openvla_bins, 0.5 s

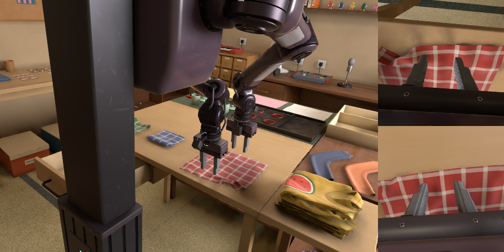R 207 86 1121, 1 88 48, 79 29 -54, 41. L 72 147 960, 1 88 48, -79 -28 54, 41. Base. Camera 1332, 6 -92 -39

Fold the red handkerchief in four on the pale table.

129 129 128 128 128 128 95 129 128 128 128 128 128 96 128 128 128
